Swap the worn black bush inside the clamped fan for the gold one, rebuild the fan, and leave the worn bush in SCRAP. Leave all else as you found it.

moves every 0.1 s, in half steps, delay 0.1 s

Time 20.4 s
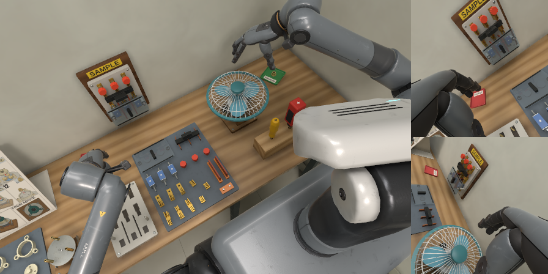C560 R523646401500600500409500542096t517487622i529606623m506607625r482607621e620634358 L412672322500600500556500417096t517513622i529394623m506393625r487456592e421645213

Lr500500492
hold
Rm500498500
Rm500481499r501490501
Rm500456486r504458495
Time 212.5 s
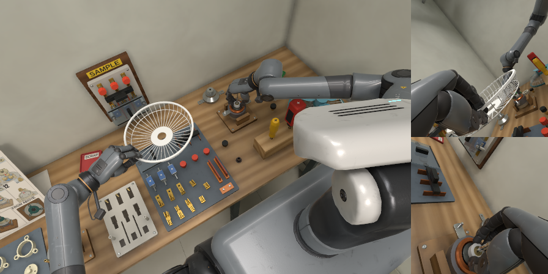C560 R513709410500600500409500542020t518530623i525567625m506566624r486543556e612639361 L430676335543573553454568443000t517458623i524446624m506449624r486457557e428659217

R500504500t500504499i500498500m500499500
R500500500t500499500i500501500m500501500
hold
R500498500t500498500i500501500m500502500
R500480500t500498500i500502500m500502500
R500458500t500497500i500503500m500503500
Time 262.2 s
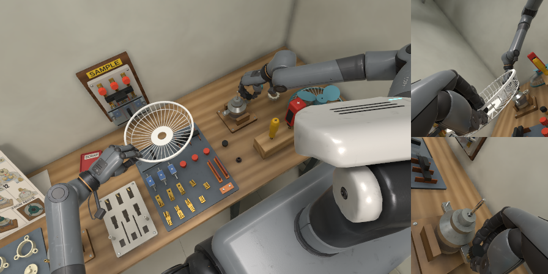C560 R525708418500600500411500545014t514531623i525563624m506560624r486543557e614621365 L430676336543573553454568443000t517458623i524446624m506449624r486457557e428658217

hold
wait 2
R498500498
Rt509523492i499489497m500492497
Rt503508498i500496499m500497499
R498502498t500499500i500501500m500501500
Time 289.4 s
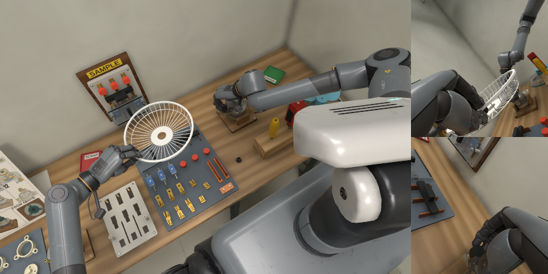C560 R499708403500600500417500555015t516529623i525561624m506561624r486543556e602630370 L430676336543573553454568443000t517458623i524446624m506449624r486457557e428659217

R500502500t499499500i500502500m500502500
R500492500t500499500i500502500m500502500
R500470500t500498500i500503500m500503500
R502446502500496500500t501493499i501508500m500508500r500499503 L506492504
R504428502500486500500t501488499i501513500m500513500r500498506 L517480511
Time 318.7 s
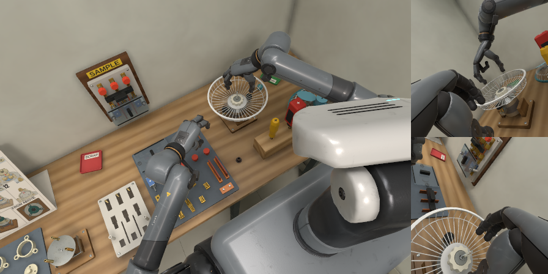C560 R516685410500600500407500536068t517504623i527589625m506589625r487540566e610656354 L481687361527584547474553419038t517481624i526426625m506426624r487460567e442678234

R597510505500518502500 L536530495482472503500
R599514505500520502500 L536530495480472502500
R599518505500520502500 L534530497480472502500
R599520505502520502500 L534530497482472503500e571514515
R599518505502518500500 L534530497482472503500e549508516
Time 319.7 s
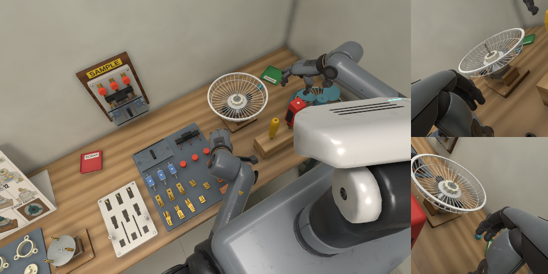C560 R569692413497600502420496560068t517504623i527589625m506589625r487540566e637652323 L500705358505598521523519404038t517481624i526426625m506426624r487460567e478690243

R597522505 L538540497482472501500e507498544
R592526503 L538544497480474502500e502496548
R572532502 L530546498482476501500e509496541
R550536502 L522546498486480501500
R526524502 L512530499492488499500
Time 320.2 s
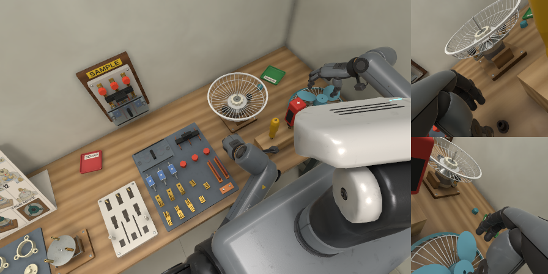C560 R594699414497600502420496560068t517504623i527589625m506589625r487540566e640651315 L509717357500600504547503412038t517481624i526426625m506426624r487460567e481689254

R508510499
L500502498
L500500498500500500500
L500500500
hold
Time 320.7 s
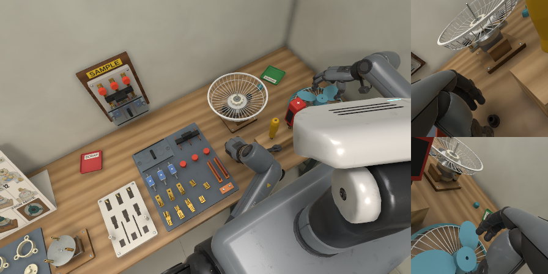C560 R597702414497600502420496560068t517504623i527589625m506589625r487540566e639652314 L511721356500600500552500414038t517481624i526426625m506426624r487460567e483689256

hold
hold
hold
L498514502t500496500i500503500m500503500
L498528502t500495500i500504500m500504500
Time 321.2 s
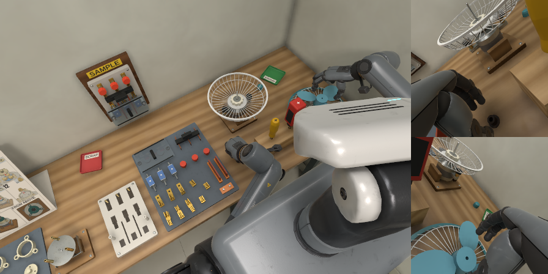C560 R597702414497600502420496560068t517504623i527589625m506589625r487540566e639652314 L511720356500600500551500414038t517481624i526426625m506426624r487460567e484689256

L498534500t500495500i500505500m500504500
L500534498i500501500m500501500
L498532498t500493498i500503499m500503499r500500498
L498526498t500498499i500501500m500501500r500500501
L500516498t500494499i500504500m500503500r500500499
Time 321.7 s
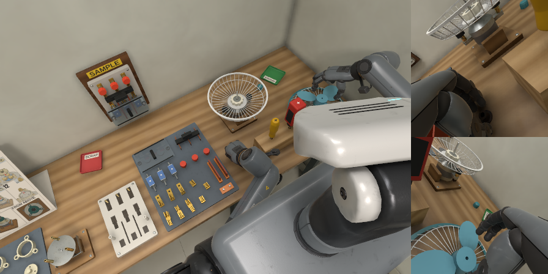C560 R597702414497600502420496560068t517504623i527589625m506589625r487540566e639652314 L511729356500600500551500414027t517474623i526431624m506430624r487460566e483689255

Lt501489498i500505499m500505499r500500497
Lt501487497i499507498m500506498r500500497
Lt501489498i500505499m500504499r500500497
R498504502t500504500i500496500m500497500 L496510502t500504502i500498502m500499502r500500503
R496518502t500510500i499491500m500492500 L498502500t500509503i500494502m500501502
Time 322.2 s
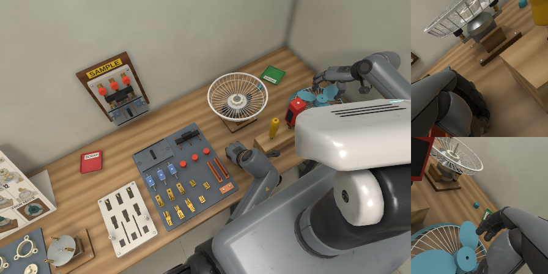C560 R597702414497600502420496560068t517504623i527589625m506589625r487540566e639652314 L511730356501600500551500414011t517465621i525438623m506437622r487460563e483689255

R496534502t500513500i499487500m500488500 L500494498t500508502m500502501
R498540502t500512500i499488500m500488500 Lm500504500
R498536500500502500500t500506500i500497500m500493500 L500496500m500505500
R498520498i500499500m500499500
Rt500505499i500497499m500498499r500500498 Lm500505500
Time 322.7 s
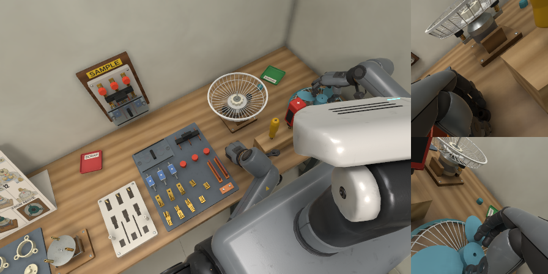C560 R597710414497600502420496560040t517518623i526575625m506575625r487540566e638654314 L511729356500600500551500414020t517473623i525432625m506440624r487460566e483689255

Rt500507499i500495499m500497499r500500497 Lm500505500
R500500500t500507499i500495500m500496499 Lm500505500
Rt501508499i500495500m500495499r500500497 Lm500505500
Rt501509499i500494500r500500497 Lt501495499i500503499m500501499
Rt501511498i499493499m500494499 Lt500498500i500503500m500502500
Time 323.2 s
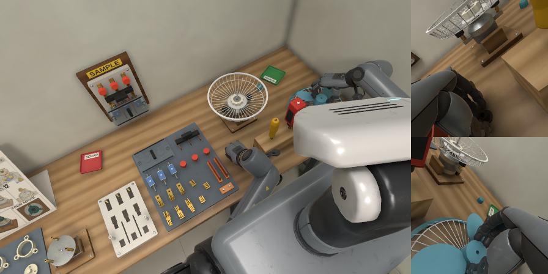C560 R597711414497600502421496561037t517520623i526574625m506574624r487540563e637655314 L511729356500600500551500414017t517473623i525432625m506447625r487460566e483689255

Rt501513498r500500497 Lt500495500i500505500
Ri499492499m500494499
Rr500501497 L500500498t500496500i500505500
Lt500496500i500505500
Lt500496500i500505500
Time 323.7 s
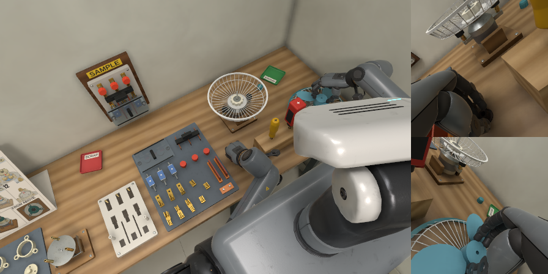C560 R597711414497600502421496561036t516521623i526573625m506573624r487540559e637655314 L511729356500600500551500414008t517468623i525437625m506449625r487460566e483689255

Rt502513498r500501499 Lt500497499i500502499m500502499
Lt501492497i500503498m500504498r500500498
Lt502487496i500506498m500506497r500500497
hold
Lt502490497i499508497r500500497
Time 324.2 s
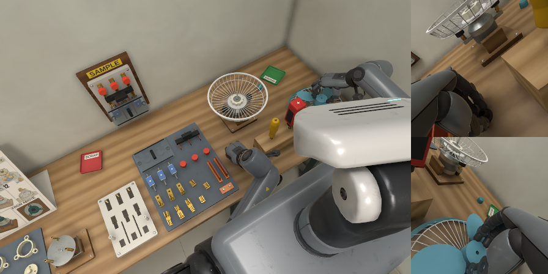C560 R597711414497600502421496561036t517520623i526573625m506573625r487542557e638655314 L511729356500600500551500414002t516464623i525437625m506453623r487460564e483689254

Li499510497m500503499r500500497
hold
Lr500500497
hold
Lt502495499i500505499m500501500r500500499
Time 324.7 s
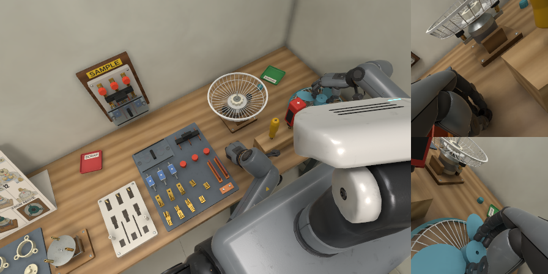C560 R597711414497600502421496561036t517520623i526573625m506573625r487542557e638655314 L511729356500600500551500414000t516463623i525438625m506456622r487460561e483689254

L500502500t500499500i500499500m500499500r500500502
Lt500501500r500500502
L500502500t500501500i500498500m500498500
Lt500502500i500498500m500497500
Lt500503500i500497500m500497500
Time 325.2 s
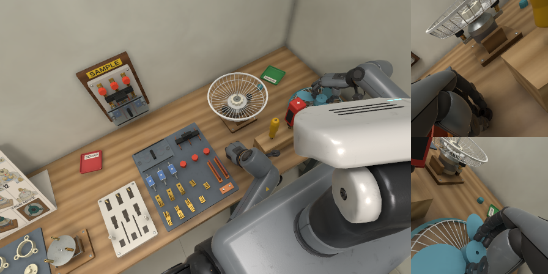C560 R597711414497600502421496561036t517520623i526573625m506573625r487542557e638655314 L511729356500600500551500414003t516465623i525436625m506454622r487460561e483689254

L500490500t500509500i501493499m500486501r500500502
L500472500t501515500i501488499m500476502r500500504
L500460500i501490500m500478502r500500504
L500458500t501507500i500496500m500486501r500500503e499498510
L500470500i500501500
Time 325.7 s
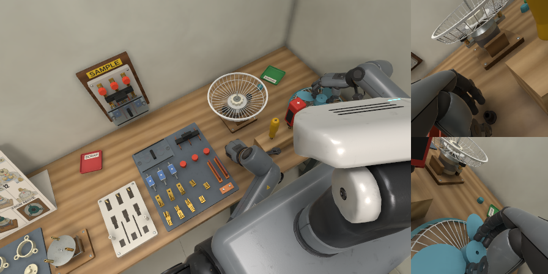C560 R597711414497600502421496561036t517520623i526573625m506573625r487542557e638655314 L511724356500600500551500414033t516478623i526425624m506432624r487460565e484689255

Lm500498500r500500501
L500498500
hold
hold
L500520502t500496500i500504500m500504500
L502538502
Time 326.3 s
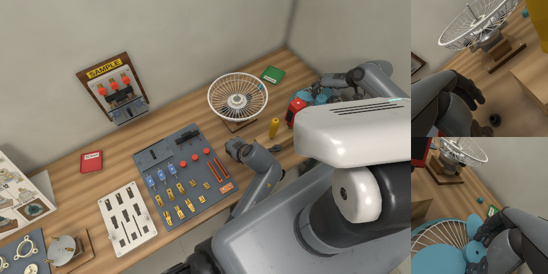C560 R597711414497600502421496561036t517520623i526573625m506573625r487542557e637655314 L511720356500600500551500414038t517480623i526426624m506427624r487460566e483689256

L502542500i500504500m500504500
L502538500t500497500i500504500m500504500
L500524500i500504500m500504500
L500508500t500497500i500504500m500504500
Li500504500m500504500
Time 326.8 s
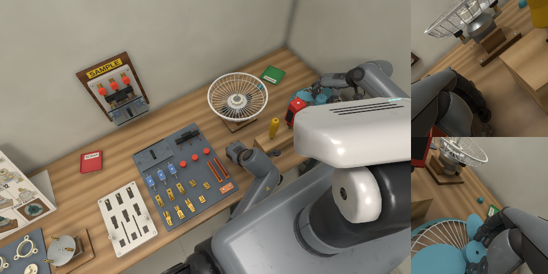C560 R597711414497600502421496561036t517520623i526573625m506573625r487542557e637655314 L512729356500600500551500414027t517476623i525432624m506433624r487460566e483689255

Lt500497500i500504500m500504500
Lt500496500i500504500m500504500
Li500504500m500504500
Lt500496500i500504500m500504500
Lt500496500i500505500m500505500
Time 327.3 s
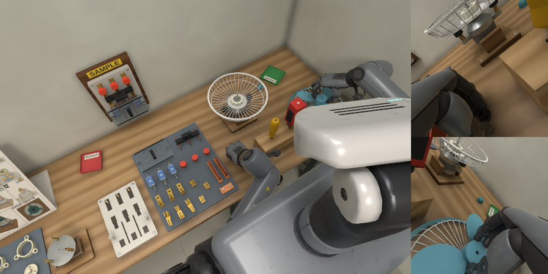C560 R597711414497600502421496561036t517520623i526573625m506573625r487542557e637655314 L512729356500600500551500414018t517473623i525438625m506439624r487460566e483689255

L500500500t500496500i500505500m500505500
L500498500t500495500i500505500m500505500
Lt501500500i500502500m500505500
Lt501497499i500502499m500501499
Lt501491498i500504498m500502498r500500498
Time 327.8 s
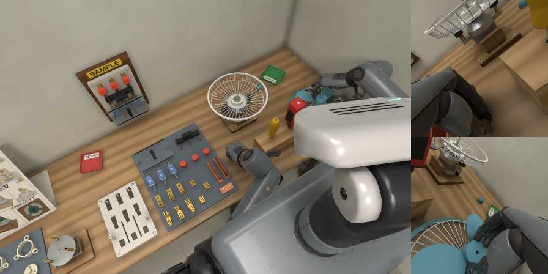C560 R597711414497600502421496561036t517520623i526573625m506573625r487542557e637655314 L512729356500600500551500414010t517470624i524443625m506445625r487460566e483689255

Lt501486496i500506498m500503497r500500497
Lm500505498
L500484500t501488497i499508498m500505498r500500497
L498462500i499510496r500500497
L496448500t502489497i499511496
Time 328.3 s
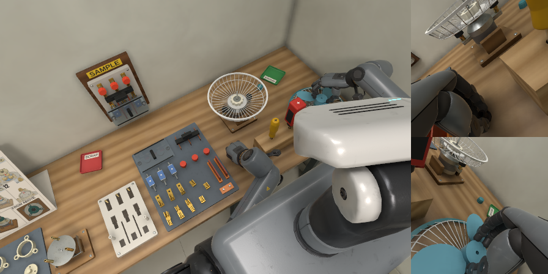C560 R597711414497600502421496561036t517520623i526573625m506573625r487542557e637655314 L512728356500600500551500414005t516467623i525442625m506448623r487460563e483689255

L492442501t502488497i499511496r500500497e491498515
L480446502e467498521
L466452501500498500500e465498517
L448460500m500502500r500499498e457496511
L432466501498498500500e435492511
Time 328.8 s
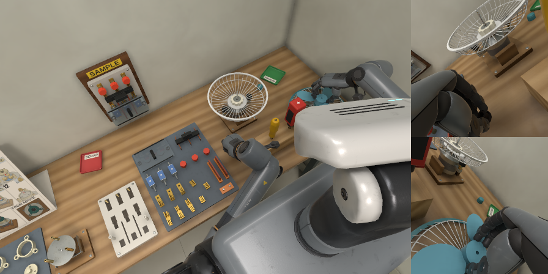C560 R597711414497600502421496561036t517520623i526573625m506573625r487542557e638655314 L507713356500600500552500415005t516467623i524442625m506448623r487460559e479689258

L418472502500498500500e432490503
L406480501500496500500t503488496r500499499e445492490
R500486500 L400488500500496500500
R500466500 L396492502500496502500
R496446500 L392496500500496502500
